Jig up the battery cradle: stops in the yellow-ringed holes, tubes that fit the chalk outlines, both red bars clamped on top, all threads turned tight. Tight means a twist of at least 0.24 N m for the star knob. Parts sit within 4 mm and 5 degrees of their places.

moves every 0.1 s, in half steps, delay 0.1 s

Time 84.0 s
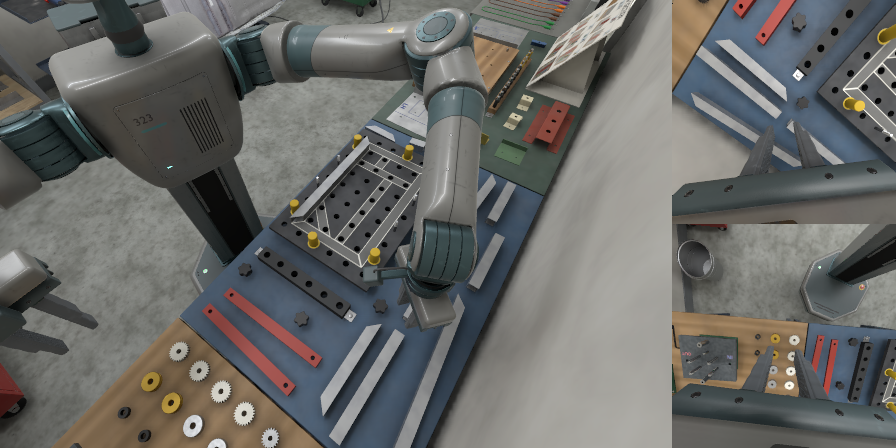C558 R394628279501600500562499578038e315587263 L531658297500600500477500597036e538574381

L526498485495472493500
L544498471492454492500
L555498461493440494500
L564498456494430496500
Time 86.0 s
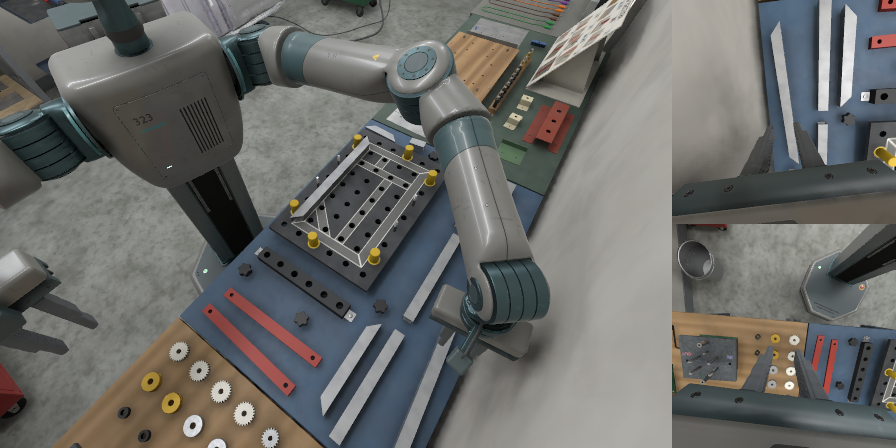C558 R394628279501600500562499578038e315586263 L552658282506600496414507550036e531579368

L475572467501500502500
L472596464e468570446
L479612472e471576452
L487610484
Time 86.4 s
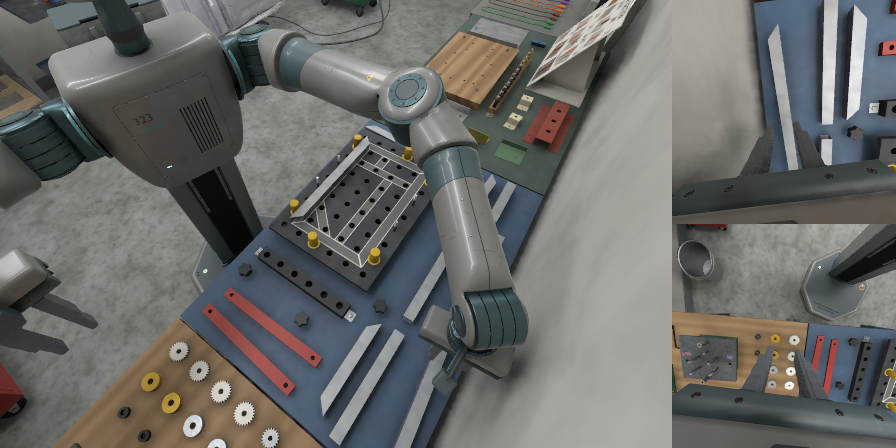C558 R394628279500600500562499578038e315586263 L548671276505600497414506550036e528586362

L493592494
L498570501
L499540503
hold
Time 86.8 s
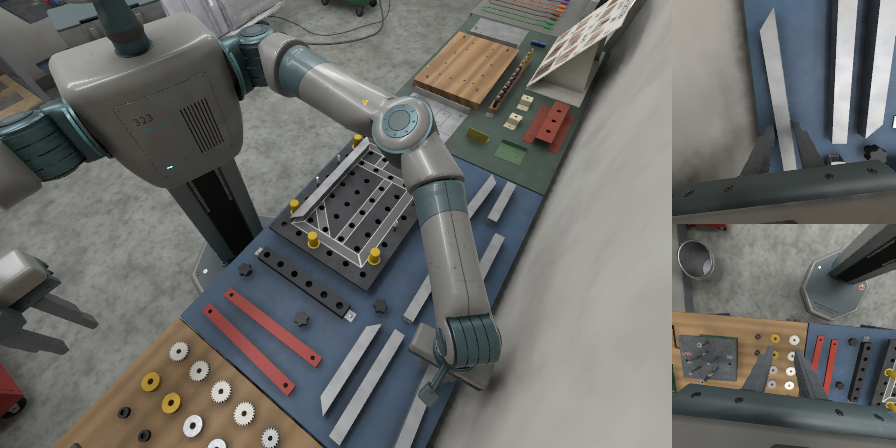C558 R394628279500600500562499578038e315586263 L547686275505600497414506550036e526596358

hold
L500500504
hold
L502498504500500500477
hold
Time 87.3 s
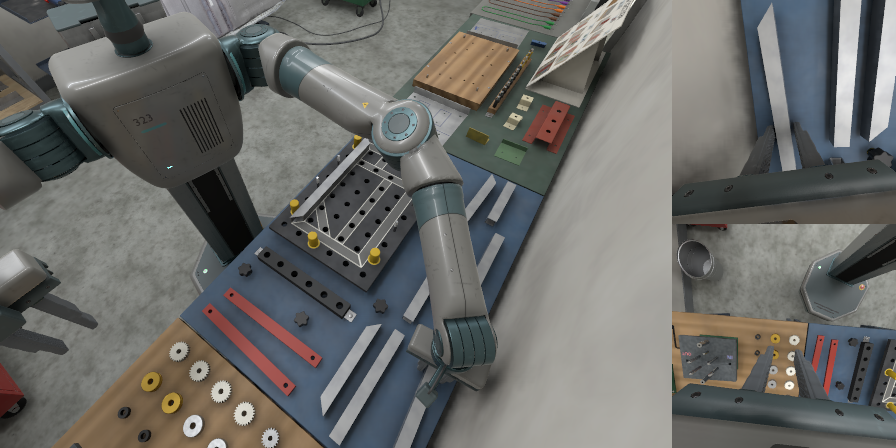C558 R394628279501600500562499578038e315586263 L547687275506600497414506550036e526598358

L499498503
hold
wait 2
L499476503
L500448504499502498500
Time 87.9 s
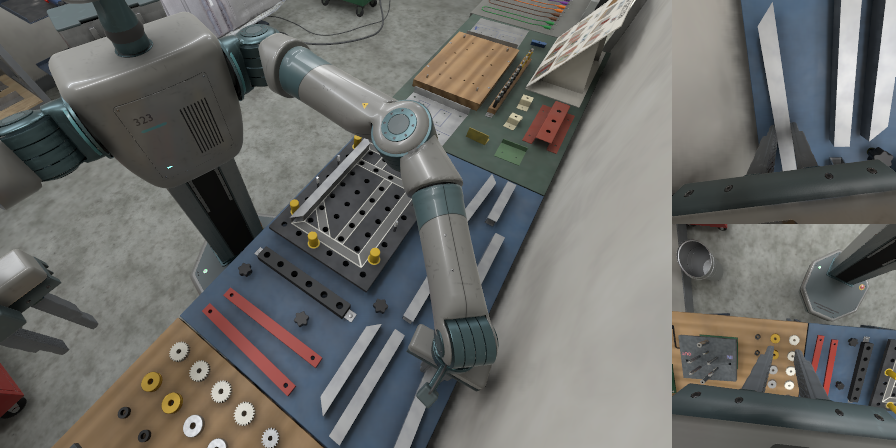C558 R394628279501600500562499578038e315586263 L547687275505600497414506550025e526598358

L500408511499508498500
L498380520500516500500e508426525
L494368542500534500500
L491372560502550499500
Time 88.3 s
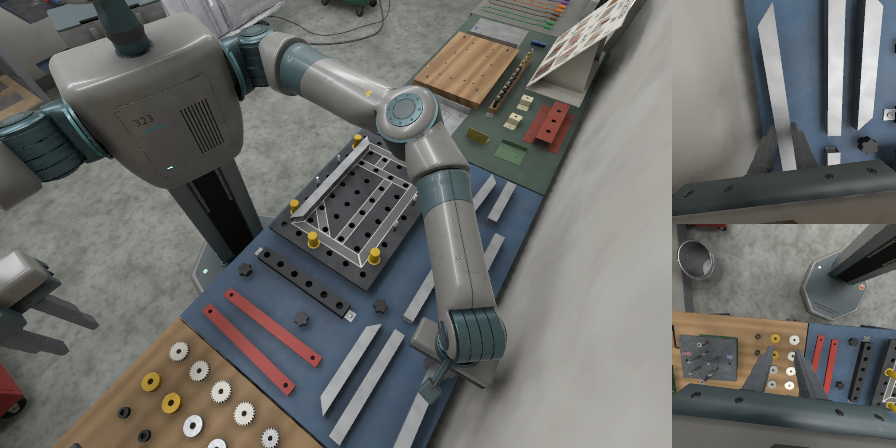C558 R394628279500600500562499578038e315586263 L547676275506600497416507554025e528590361

L491390576504566498500
L490410585506574500500
L488430590507580501500e539456577
L486444591508582503500e536466576
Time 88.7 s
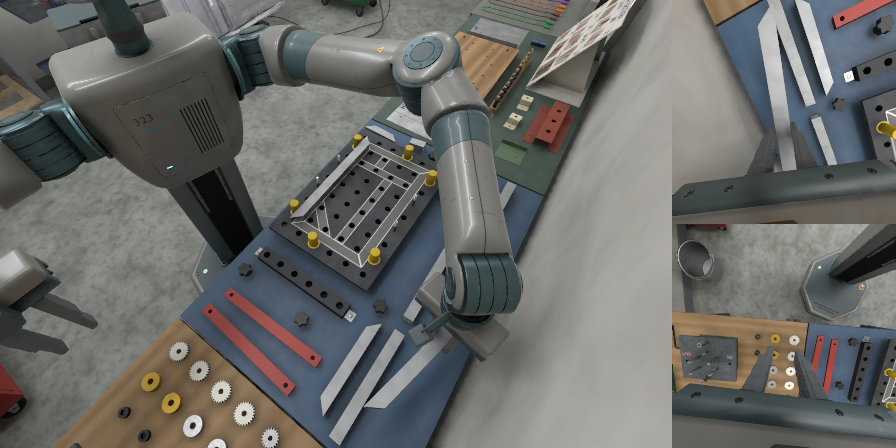C558 R394628279501600500562499578038e315586263 L545658286506600496439507579025e534576373

L486454591506582504500e536476574
L486462591506582504500e536486574
L487468592506582504500e533490573
L486474591506582504500e532498571
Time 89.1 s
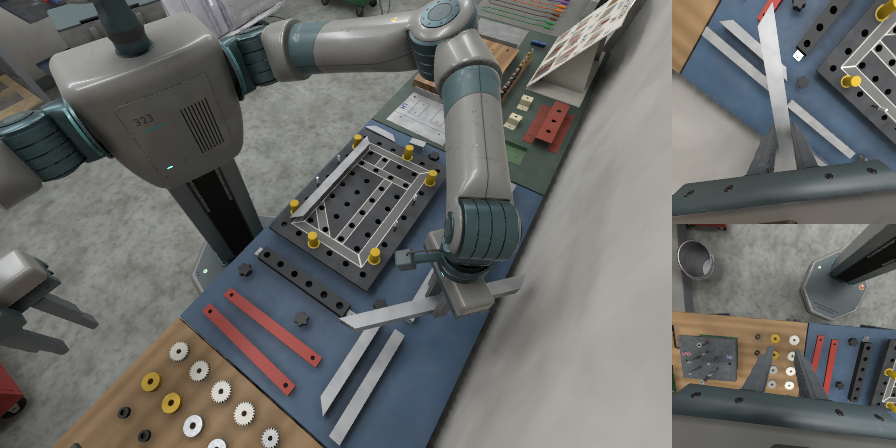C558 R394628279501600500562499578038e315587263 L543650301503600498483503598025e541571387

L486478591504582505500e530502572
L488482590503582503500e529504574
L488484590503582501500e527508573
L488486590503582501500e524508577
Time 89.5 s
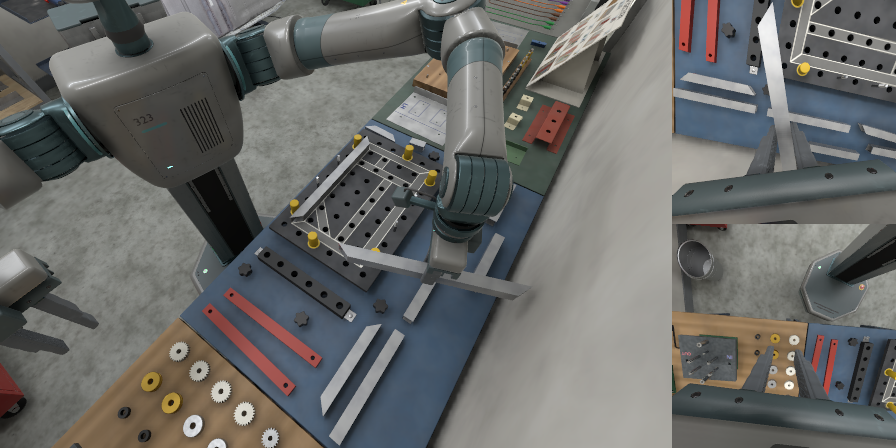C558 R394628279501600500562499578038e315587263 L541646315501600499531501595025e546570401

L488488590501580502500e521508576
L488490590501580502500
L488492590500580500500
L488494590502582499500
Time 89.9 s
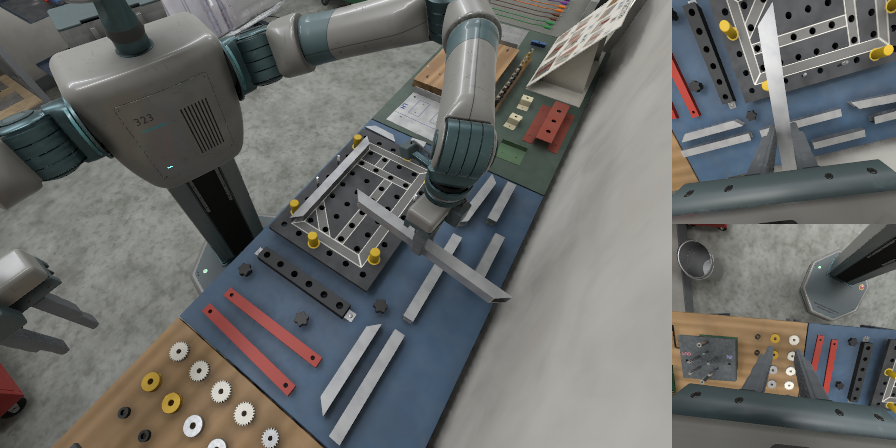C558 R394628279500600500562499578038e315587263 L539645330500600499572500570025e551571415

L487494588502582499500
L485496589503582501500e510516576
L487496588500580500500e508520575
L487496588500580500500e505518578
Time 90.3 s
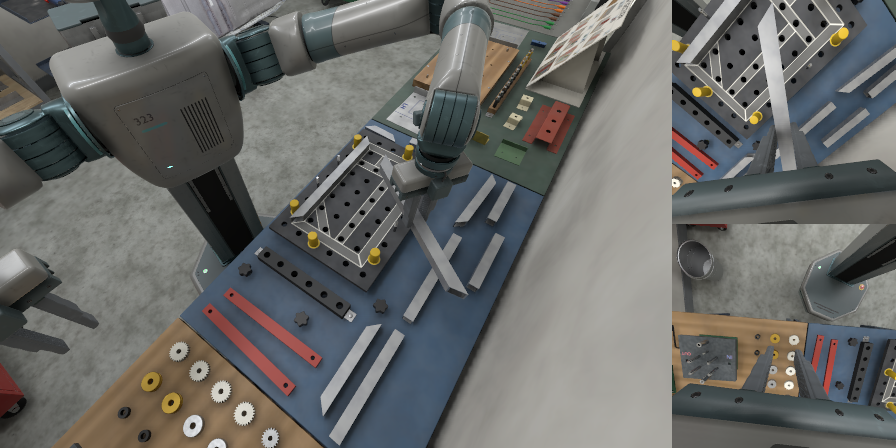C558 R394628279500600500562499578038e315587263 L537645345500600500596500528025e553575429

L487496588500580500500e503524575
L487498588502582499500e502524575
L487504588502582499500e500528576
L488518583500578500500e497532575
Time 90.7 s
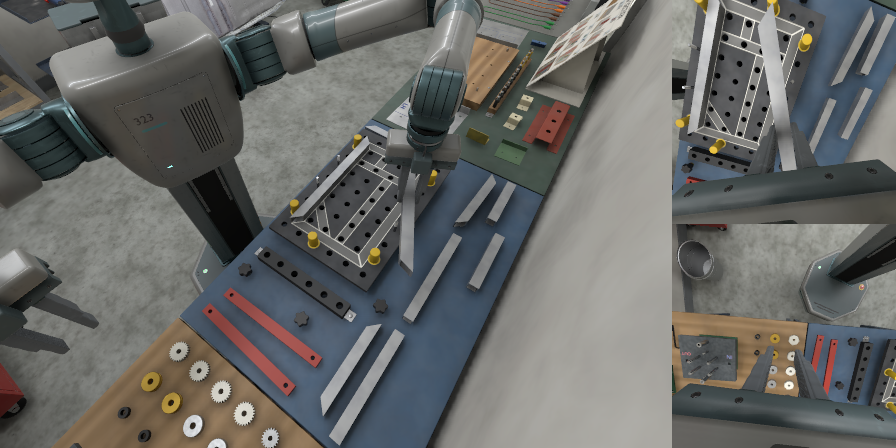C558 R394628279500600500562499578038e315587263 L535645360500600499598500480025e554578443

L489554566501560502500e500540556
L492590543501538502500e503546533
L494614522
L498620510
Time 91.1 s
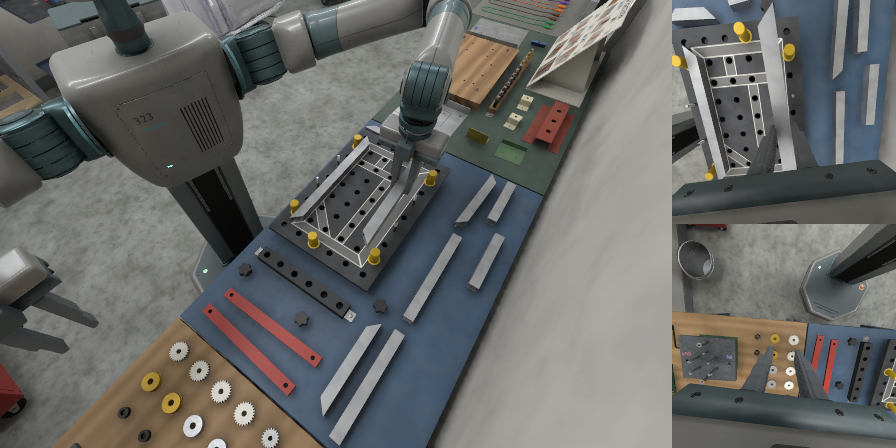C558 R394628279501600500562500578038e315586263 L534653371500600500584500445025e554585454

L497602503
L497578503
L496544502
hold
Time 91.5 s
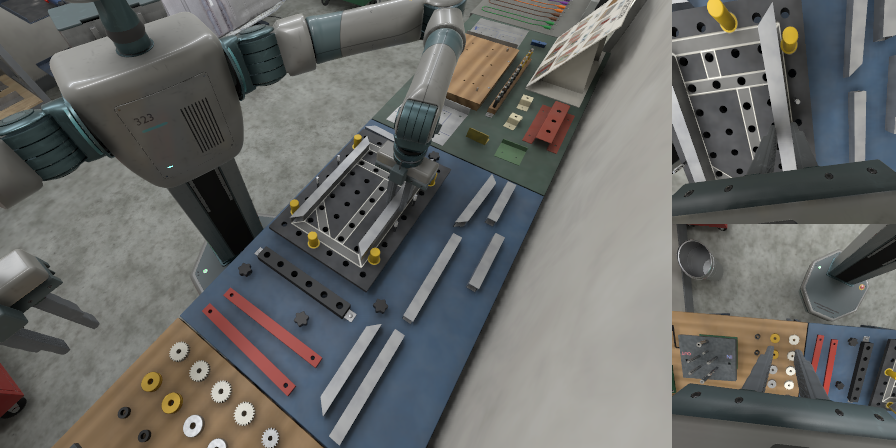C558 R395628279500600500562500578038e315587263 L534672372499600500582500443025e555593454

hold
hold
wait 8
L496494500
hold
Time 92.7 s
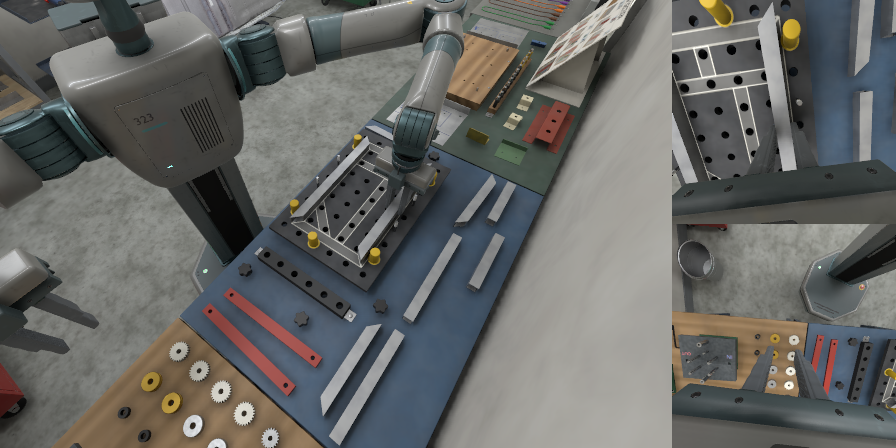C558 R394628279500600500562500578038e315587263 L533675372500600500582500443025e555594453

hold
L498496501
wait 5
L500496500
L504500498499502498500
L507502497
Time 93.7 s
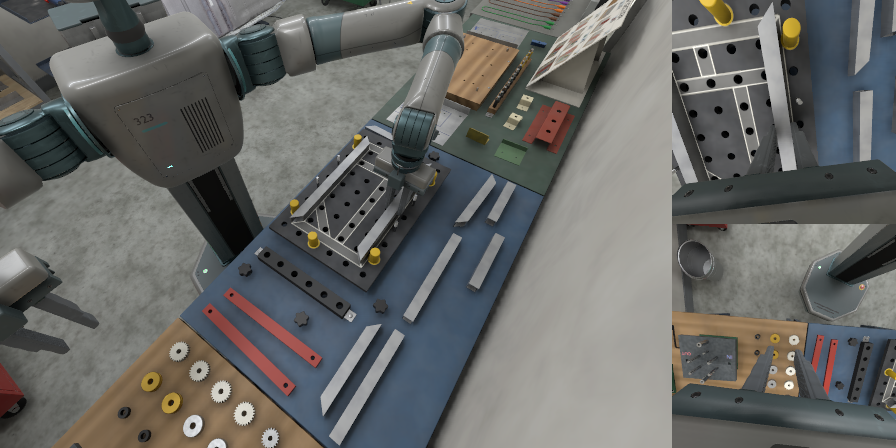C558 R394628279500600500562500578038e315587263 L533675372500600500582500443025e555594453

L507504497
L506506498
L502506499
L500504500
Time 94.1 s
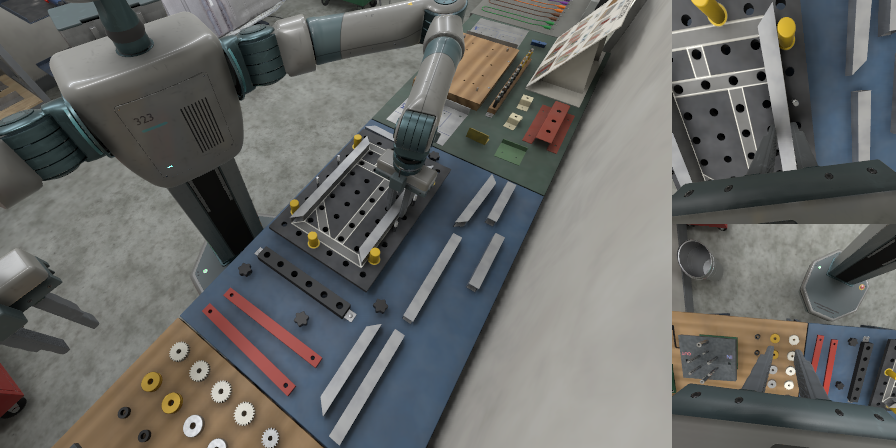C558 R394628279500600500562500578038e315587263 L535676371500600500582500442025e555594453

L498500501
hold
hold
L498500501500500500511
hold
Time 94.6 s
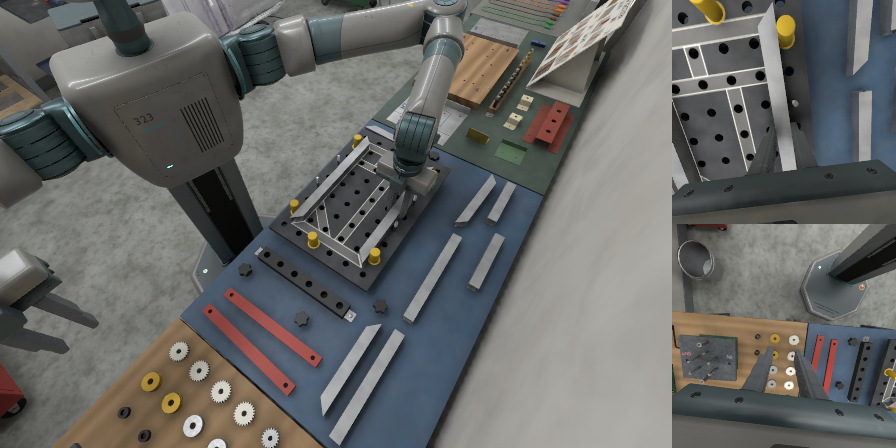C558 R394628279500600500562500578038e315587263 L535677371500600499582499442025e555595452

hold
hold
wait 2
L499476503e498482494
L499452503e497478497
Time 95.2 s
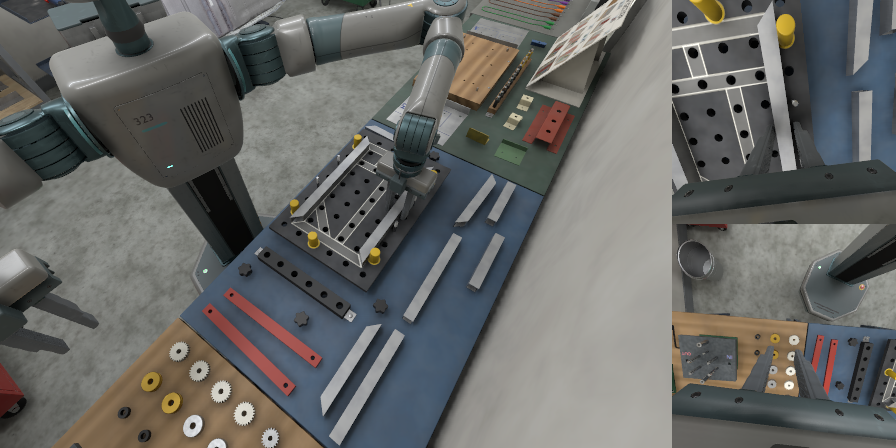C558 R394628279500600500562500578038e315587263 L535677371500600500582499442036e556595452

L498418501e495468498
L495398493e495462493
L486398467e498452464
L475412435
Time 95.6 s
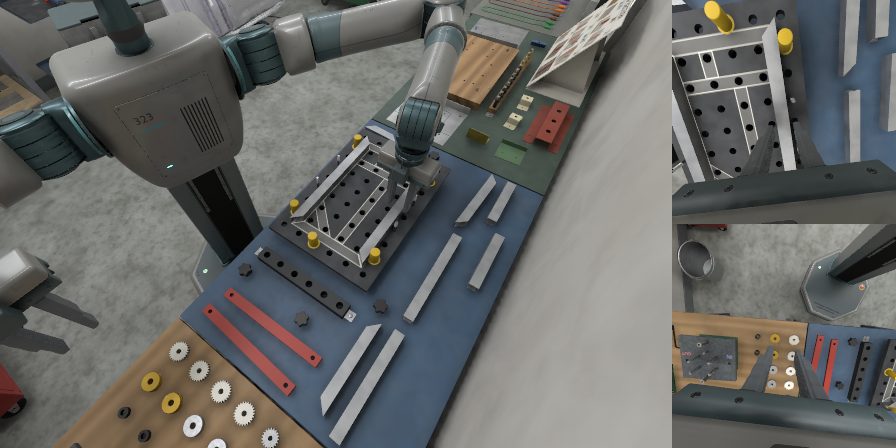C558 R394628279500600500562500578038e315586263 L535667371500600500582499442036e555590453

L466440404503500501500
L460466385
L457486377
L454494376e488476359
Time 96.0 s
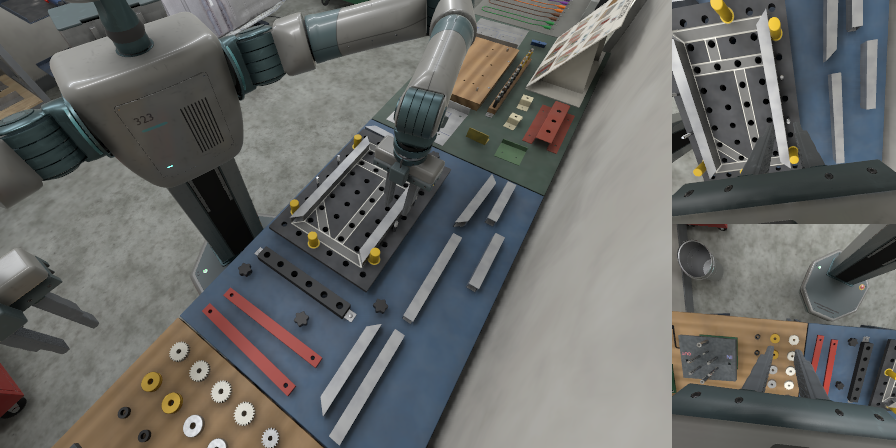C558 R394628279500600500562500578038e315587263 L530655357500600500582500443036e555582438

L454498376e481478363
L453498374
L453498374497500499500
L453498374
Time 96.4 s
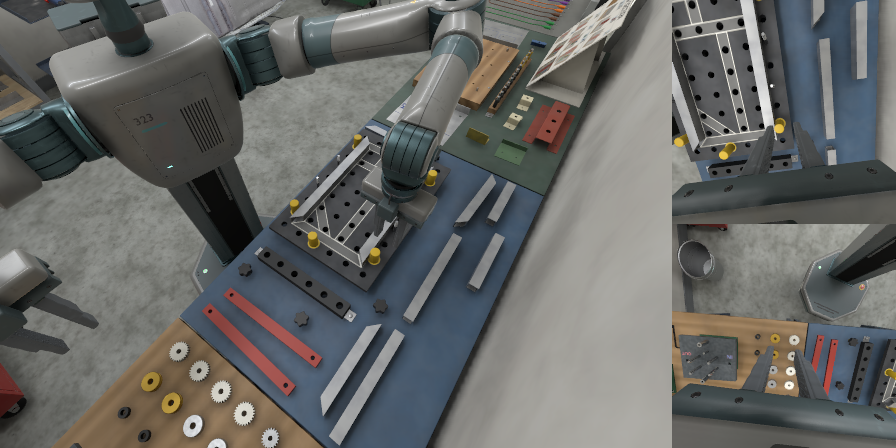C558 R394628279500600500562500578038e315586263 L523654336500600501582501443036e552578414

L456500375
L456498375e450498376
L456498375e444502378
L456498375e439506381
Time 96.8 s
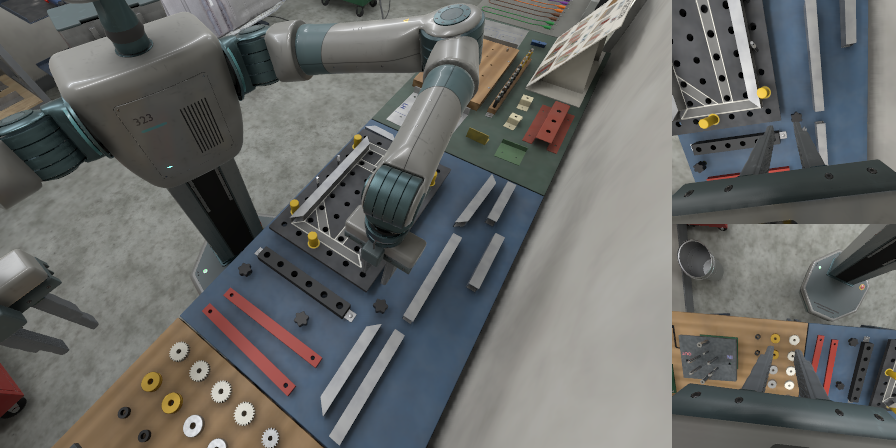C558 R394628279500600500562500578038e315587263 L515655314500600501582501443036e546578392

L454500376e433512383
L457506377e427518385
L461524386e426526392
L466540399
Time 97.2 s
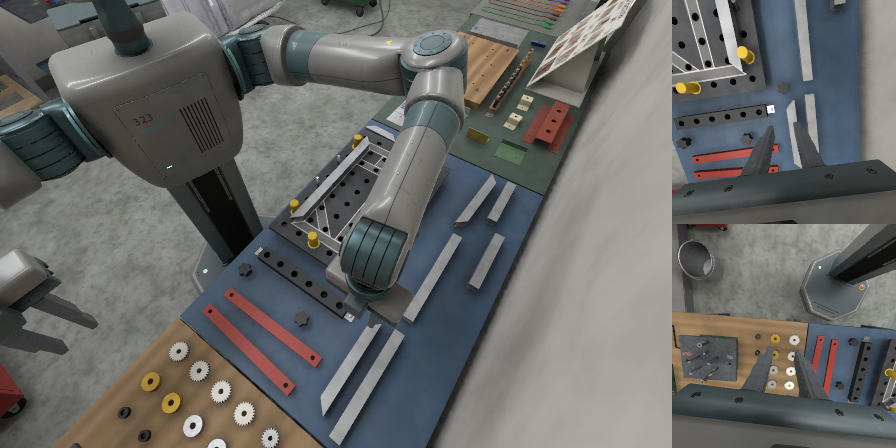C558 R394628279500600500562500578038e315586263 L508655292500600501582501443036e535579373

L476552432
L489552463
L497538488
hold
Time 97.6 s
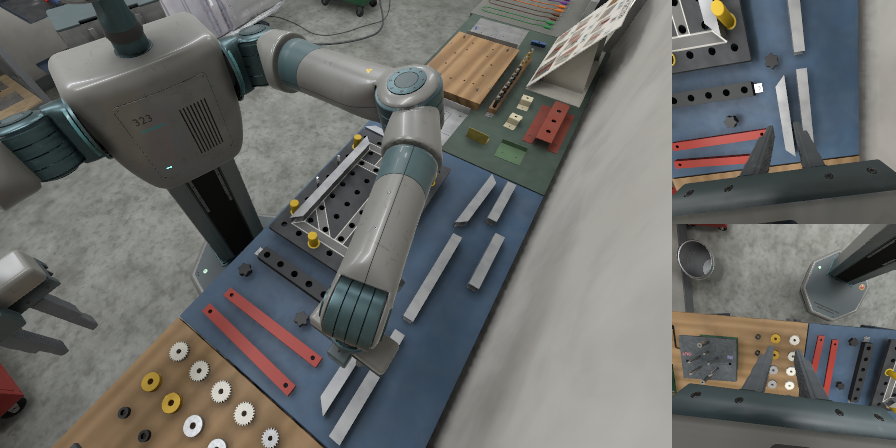C558 R394628278501600500562499578038e315586263 L503662279500600501582501443036e526584360

hold
hold
hold
hold
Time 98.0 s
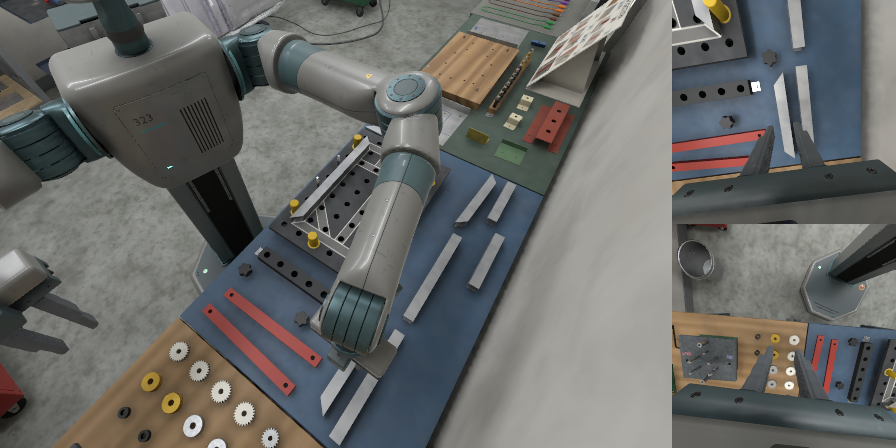C558 R394628279501600500562500578038e315586263 L503665278500600500582500442036e526586360

hold
L502498504
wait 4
L502498506
hold
hold
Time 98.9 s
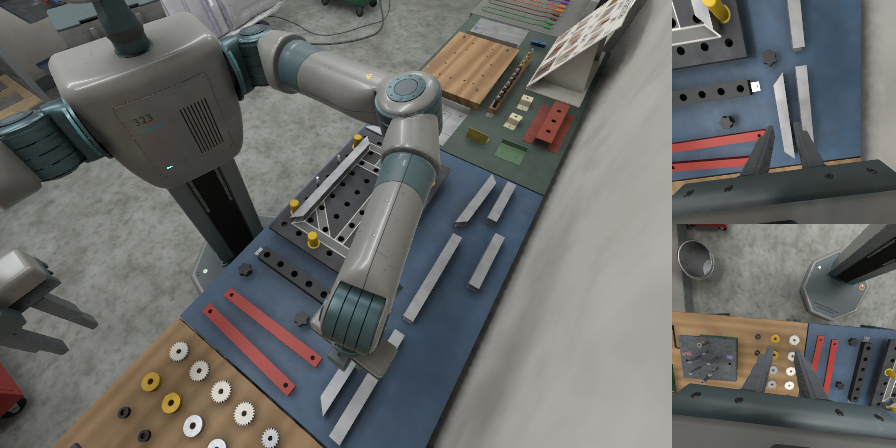C558 R394628279501600500562499578038e315586263 L503665278500600500582500442036e526586360

hold
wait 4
L501516502
L501534502
L501562502
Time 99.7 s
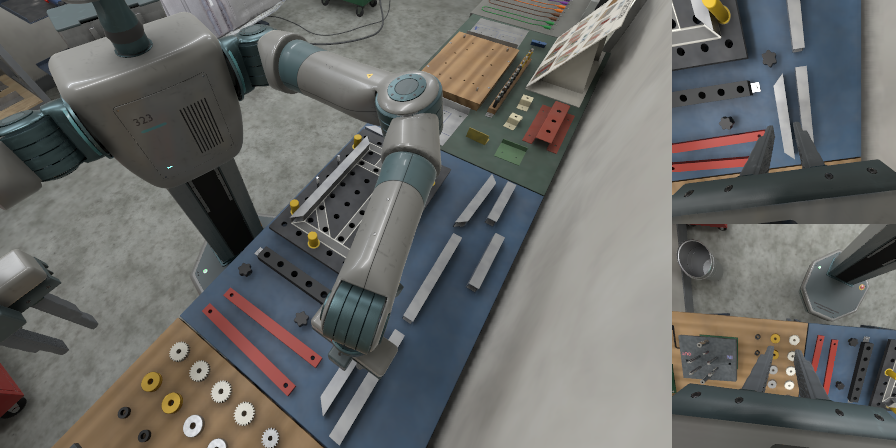C558 R394628279501600500562499578038e315586263 L503666278500600500582500442036e526586360

L501578502e497546488
L499586503e498552490
L499580503e495546489
L500566504
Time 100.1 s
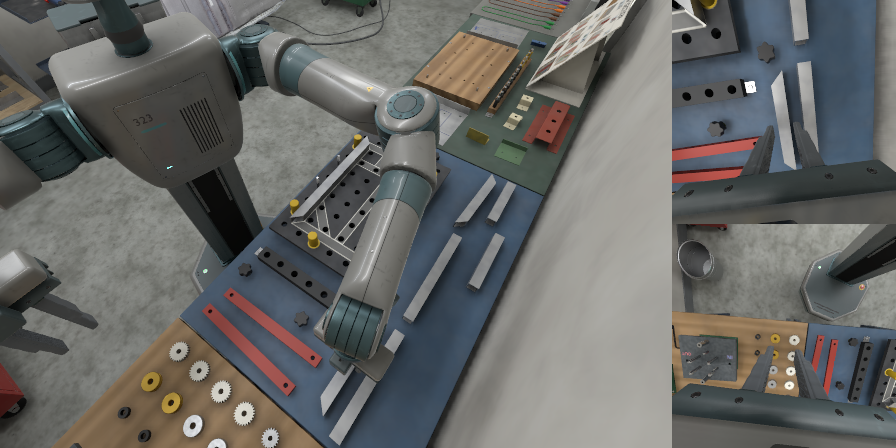C558 R394628279501600500562499578038e315586263 L503678278500600500582500442036e526593359

L502550504
L501528502
L501512502
hold
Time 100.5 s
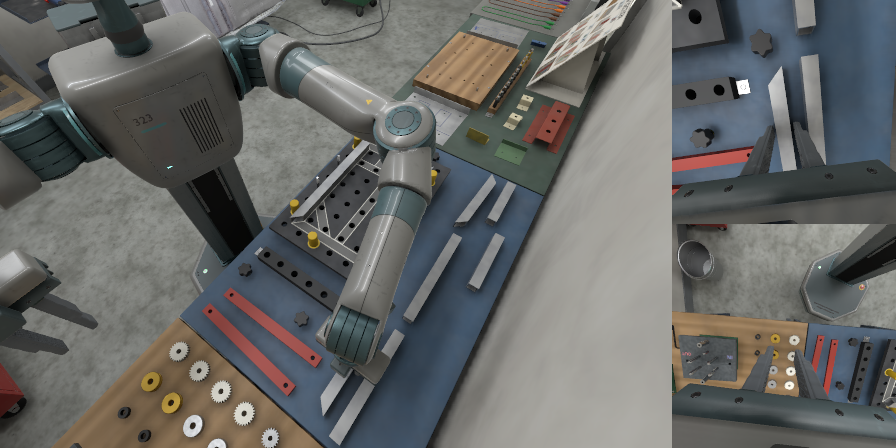C558 R394628279501600500562499578038e315586263 L503687278500600500582500442036e526599358

L500500504
L500498504500500500477
hold
hold
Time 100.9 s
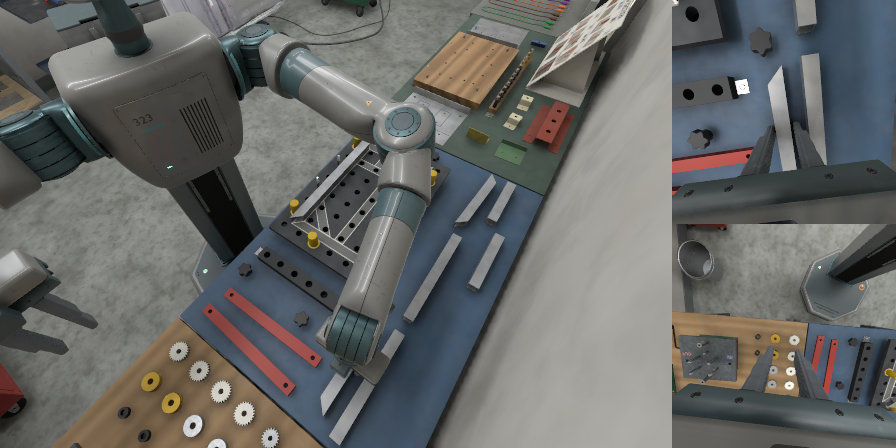C558 R394628279501600500562499578038e315586263 L503688278500600500582500442024e526599358

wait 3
L499476503
L500450504
L498414512500506500500
L497388523498514501500e513440521
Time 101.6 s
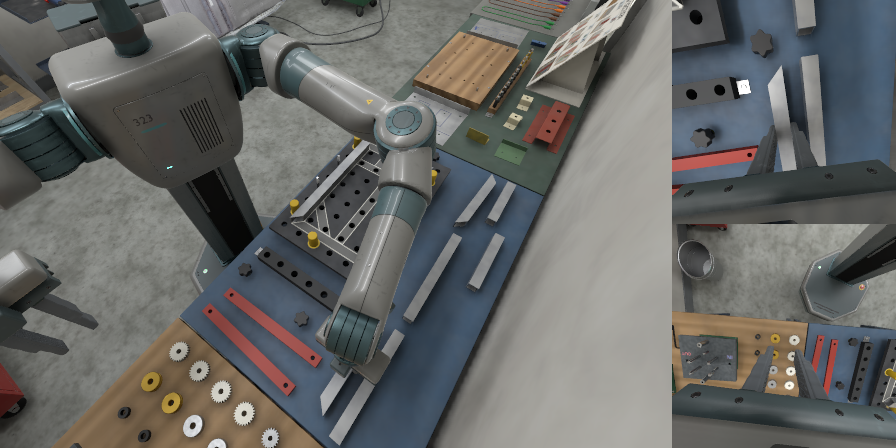C558 R394628279500600500562499578038e315586263 L503685278500600500582500442025e526598358

L493380546500526500500e523430538
L489384566500540500500e530430550
L485400589501552502500e537436562
L484414605501564502500
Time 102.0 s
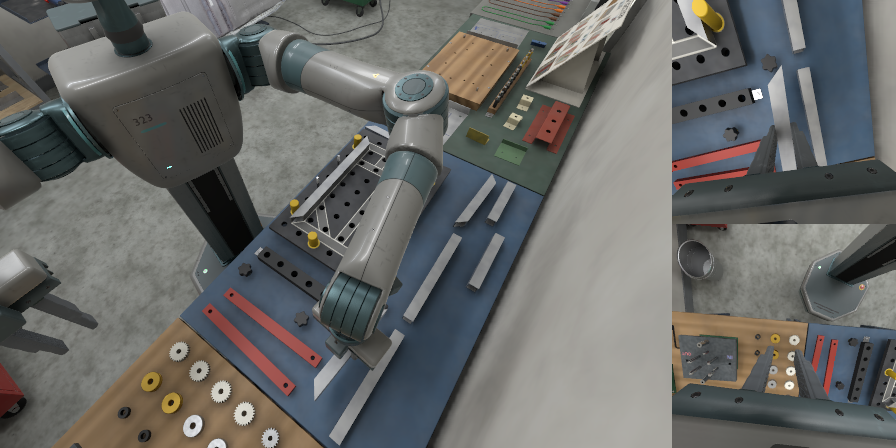C558 R394628279501600500562499578038e315586263 L502667284501600500574499432025e530586364

L481432619501572502500
L479446626500576500500
L477460631502578499500
L477468631503580501500e541486581
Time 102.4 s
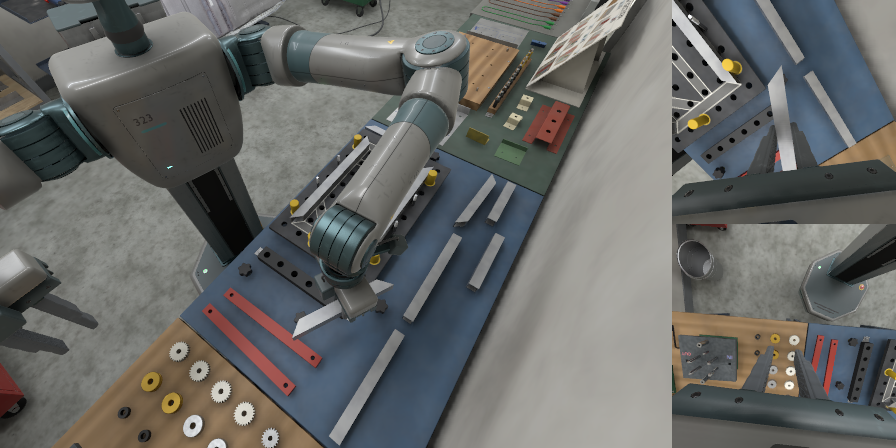C558 R394628279501600500562499578038e315586263 L499655302500600499542499409025e538578378

L477478631503582501500
L477484631503582501500
L478488633501580502500
L477496631501580502500
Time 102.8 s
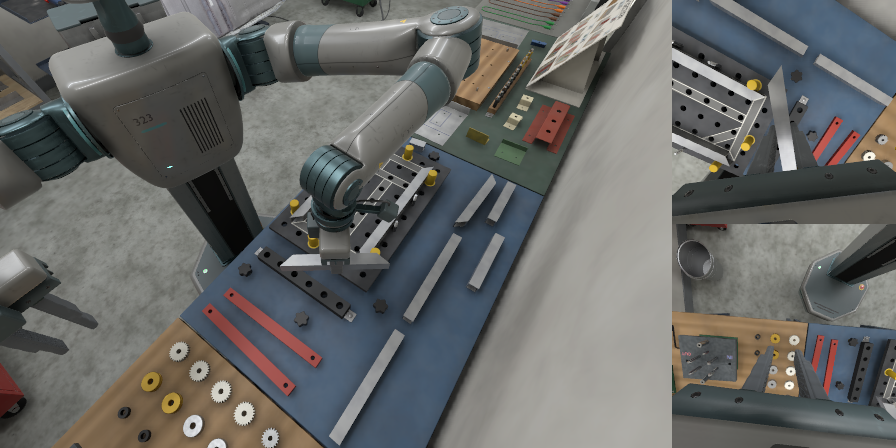C558 R394628279501600500562499578038e315587263 L495651323500600500497500400025e545576392

L478510629501578502500e531518578
L479532620502572499500e528526566
L484564585502552499500e520540537
L490590548503530501500e515558511
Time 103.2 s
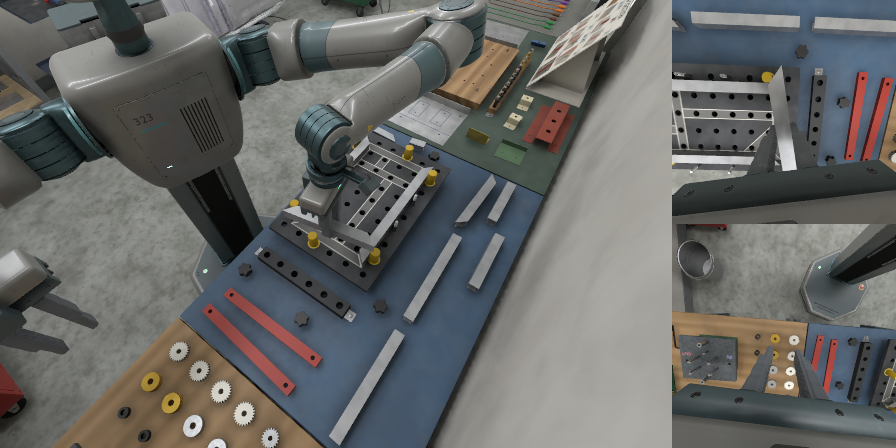C558 R394628279501600500562499578038e315587263 L492652344500600499454499411025e551579406

L495592519e511560495
L499574507e508552492
L498544505e505532496
Le501514497
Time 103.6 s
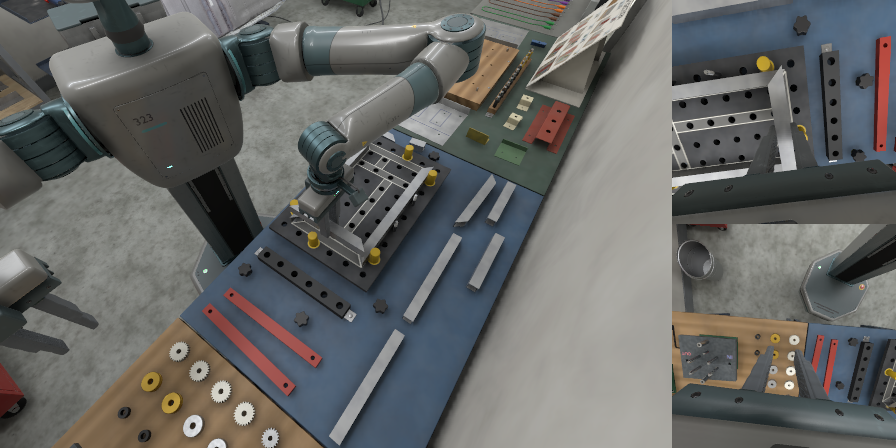C558 R394628279500600500562499578038e315587263 L491667350500600501443500418025e553588407

L499504503
hold
hold
hold
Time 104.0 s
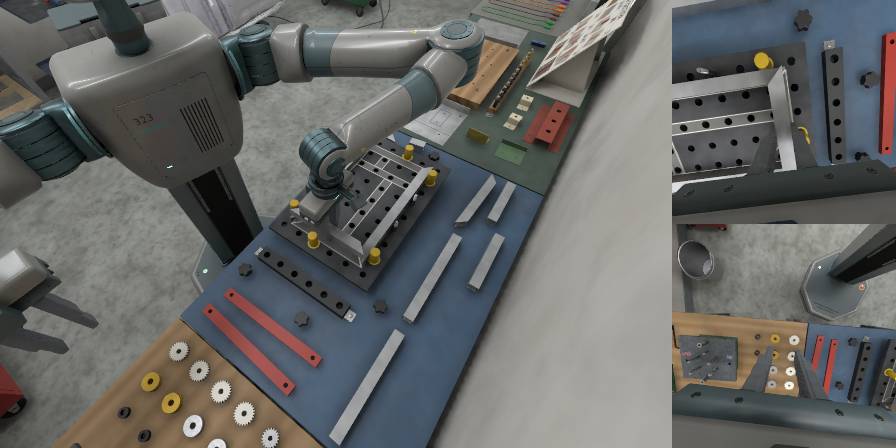C558 R394628279500600500562500578038e315587263 L491669350500600500443500418025e553590407

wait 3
L498498501
L495500498
L494504496
L494506496
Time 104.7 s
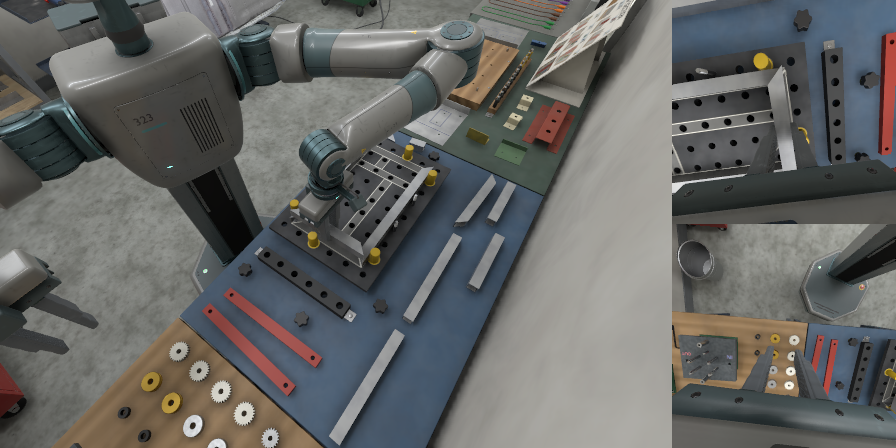C558 R394628279500600500562500578038e315587263 L491670350500600500443500418025e553590406

L495510498
L498510501
L498512501
L499510503
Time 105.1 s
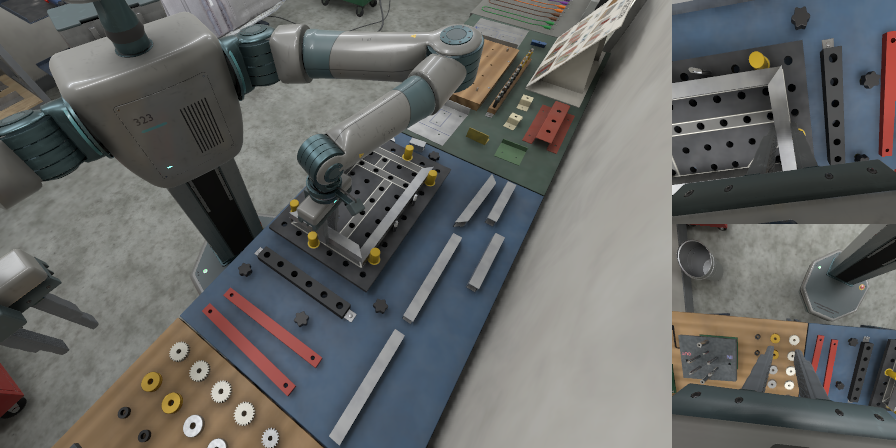C558 R394628279500600500562499578038e315587263 L490672349500600501443500418025e553591405

L499512503
L499512503
L498512501
L498512501
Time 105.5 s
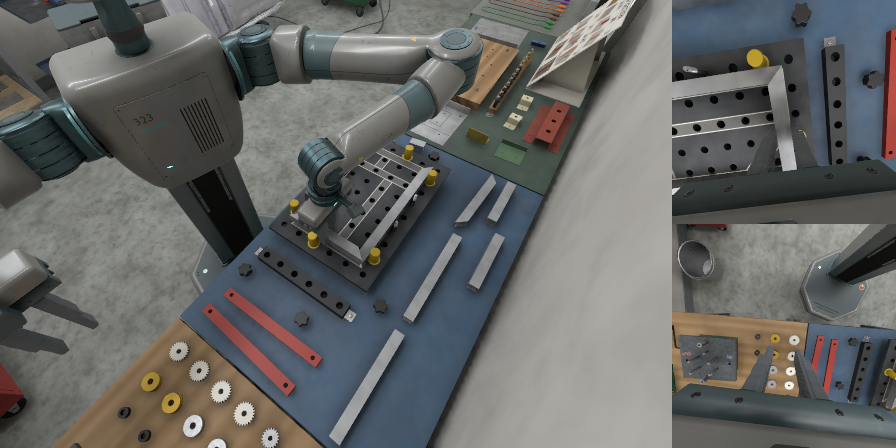C558 R394628279500600500562499578038e315587263 L490674349500600500443500418025e553593404

L498512501
L499512503
L501510502
L501506502
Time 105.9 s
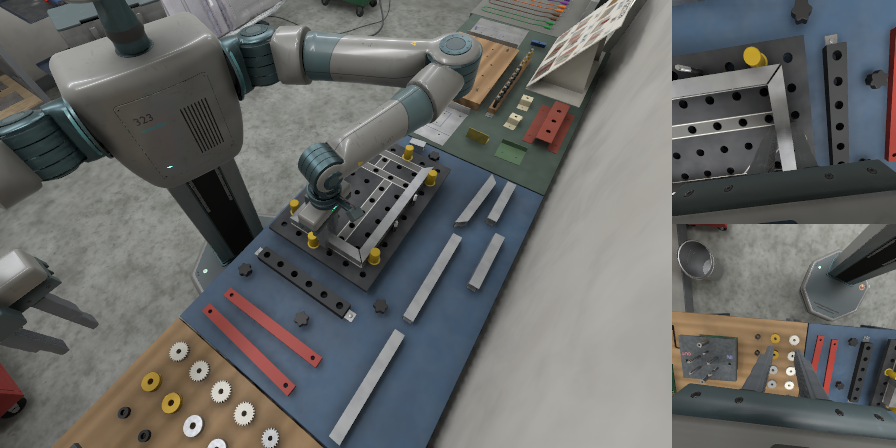C558 R394628279500600500562499578038e315587263 L490677349500600500443500418025e553594404

hold
L499500503500500500500
hold
hold
hold
L499498503
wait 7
L499498503500500500511
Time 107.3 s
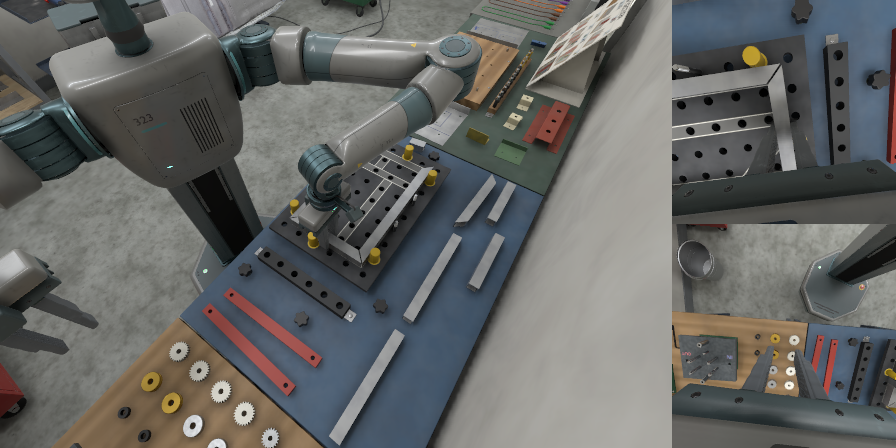C558 R394628279500600500562499578038e315587263 L490677349500600500443500418025e553595403

hold
hold
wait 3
L501478502
L499452503
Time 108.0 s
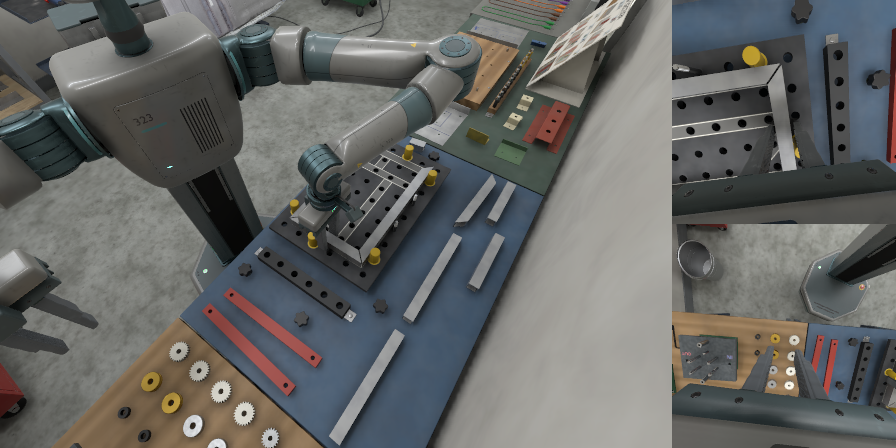C558 R394628279500600500562499578038e315587263 L490677349500600500443500418036e553595403

L499416503
L500388500
L503376488500492500500
L510378467500480500500e484426498
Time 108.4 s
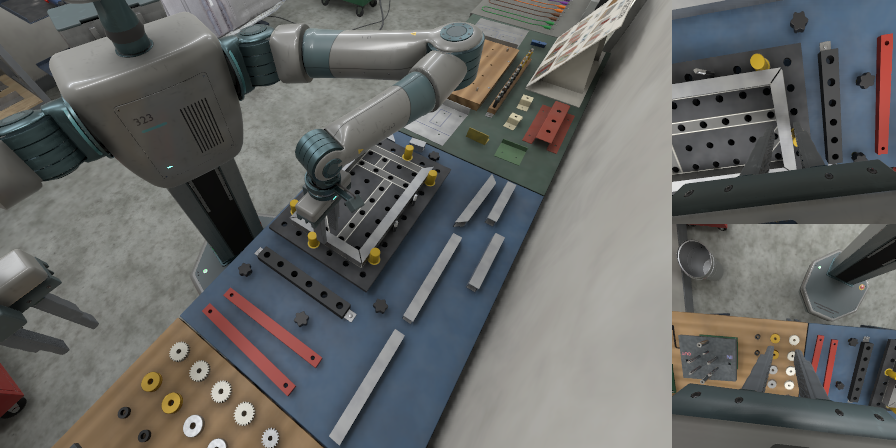C558 R394628279500600500562499578038e315587263 L490666349500600500443500418036e552588405

L519408433501462502500e478440474
L528440401501444502500
L534470379500432500500
L539488371500426500500
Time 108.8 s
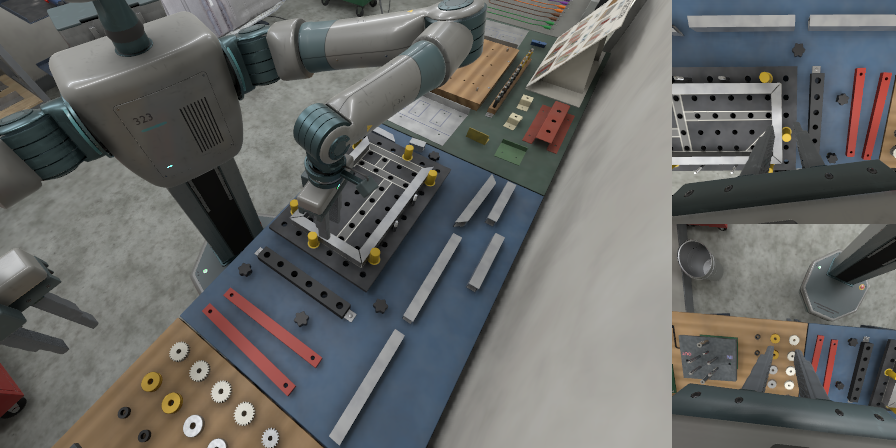C558 R394628279500600500562500578038e315586263 L492649339500600500459500409036e549577402

L540496368499424498500
L540500368499424498500e460498415
L539500366497424499500e454496413
L539500366497424499500
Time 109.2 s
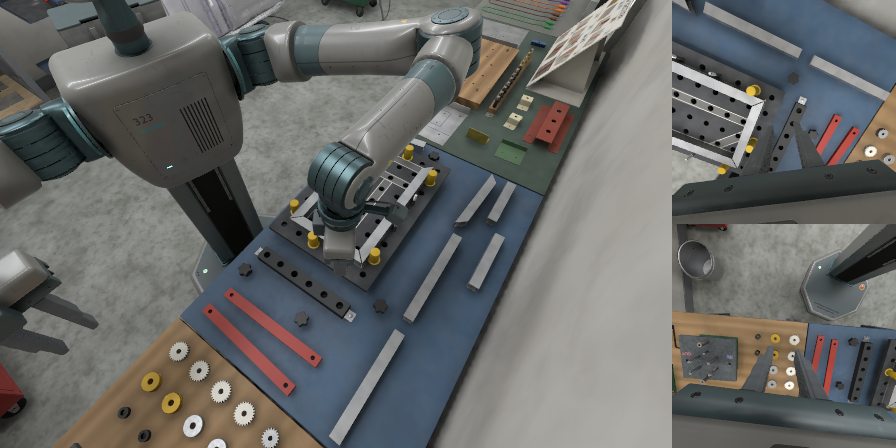C558 R394628279500600500562500578038e315586263 L499648317499600501501501400036e544577389

L541502365497424497500
L541506365498424496500
L540516368498424496500e432520401
L537530371497426499500e427530399
